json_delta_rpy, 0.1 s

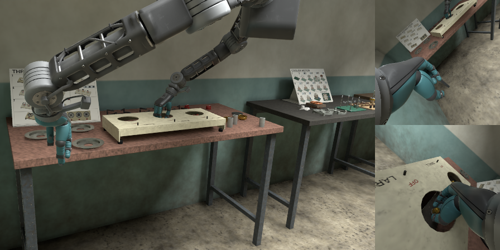R 450 -352 54, 0 0 -100, 60 80 0, 19, tips 15 30 124, 24 63 125, 6 64 126, -10 40 66. L 464 537 178, -1 0 -100, -42 91 0, 27, tips 15 -26 125, 24 -68 125, 6 -68 125, -10 -40 66. Base. Camera 30 1212 490, 17 -95 -27, -98 -20 6

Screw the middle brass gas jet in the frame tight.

{"right": {"position": {"x": 0.3, "y": -0.2, "z": 0.3}, "rotation": {"roll": 0.0, "pitch": 0.1, "yaw": 10.1}}}
